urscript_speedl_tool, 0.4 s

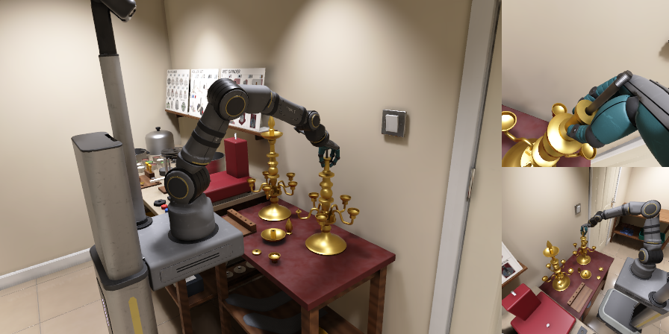R 253 373 1154, -6 97 24, 94 -2 33, 13, tips 13 24 104, 20 49 106, 5 50 105. Base. Camera 704, -2 31 95, 100 6 0

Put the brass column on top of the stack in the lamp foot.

speedl(in_tool([0.000, -0.001, 0.002, 0.00, 0.00, 0.00]), a=5)
rq_move(199)
set_thumb([-0.006, -0.044, 0.012])
set_index([0.003, 0.028, 0.008])
set_middle([0.000, 0.023, 0.007])
set_base([0.000, 0.000, 0.000])
